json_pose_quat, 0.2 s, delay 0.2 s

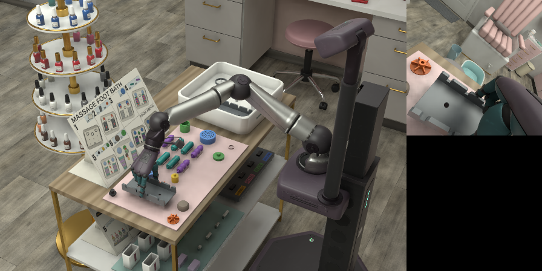R 522 437 63, 0 0 -100, -1 100 0, 55, tips 15 -2 125, 15 92 127, 6 44 68, -10 40 61, -21 40 55. Base. Camera -449 1700 1474, 41 -69 -60, -86 -51 0
{"arm": {"position": [0.522, 0.437, 0.063], "rotation": [0.000, -0.003, 1.000, -0.001], "gripper": 0.055, "thumb": [0.015, -0.002, 0.125], "index": [0.015, 0.092, 0.127], "middle": [0.006, 0.044, 0.068], "ring": [-0.010, 0.040, 0.061], "little": [-0.021, 0.040, 0.055]}, "base": [0.000, 0.000, 0.000]}

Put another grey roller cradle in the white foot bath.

{"arm": {"position": [0.521, 0.354, 0.100], "rotation": [0.001, 0.175, 0.985, -0.001], "gripper": 0.040, "thumb": [0.015, 0.022, 0.126], "index": [0.015, 0.079, 0.129], "middle": [0.006, 0.044, 0.065], "ring": [-0.010, 0.041, 0.057], "little": [-0.021, 0.041, 0.052]}}
